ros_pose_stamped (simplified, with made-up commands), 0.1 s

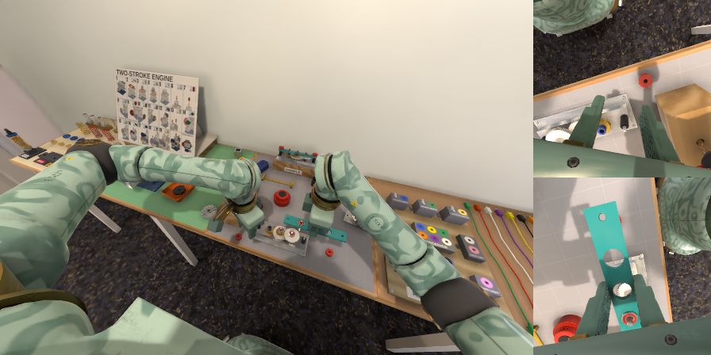R 439 -11 114, -1 1 -100, -100 0 1, 27. L 382 171 93, 0 0 -100, 51 86 0, 41. Base. Head 20 45. Camera 156 28 561, 66 24 -71, 34 -94 0
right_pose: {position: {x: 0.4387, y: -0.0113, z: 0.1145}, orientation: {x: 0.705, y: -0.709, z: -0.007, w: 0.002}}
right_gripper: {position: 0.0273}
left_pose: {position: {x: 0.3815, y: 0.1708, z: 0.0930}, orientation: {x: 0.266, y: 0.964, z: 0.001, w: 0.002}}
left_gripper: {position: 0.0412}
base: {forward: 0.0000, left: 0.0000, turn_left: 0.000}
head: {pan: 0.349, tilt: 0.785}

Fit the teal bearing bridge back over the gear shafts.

right_pose: {position: {x: 0.4374, y: 0.0414, z: 0.1109}, orientation: {x: 0.706, y: -0.709, z: -0.008, w: -0.001}}
right_gripper: {position: 0.0000}
left_pose: {position: {x: 0.3683, y: 0.2006, z: 0.0896}, orientation: {x: 0.083, y: 0.997, z: 0.002, w: 0.002}}
left_gripper: {position: 0.0418}
base: {forward: -0.0001, left: 0.0002, turn_left: 0.000}
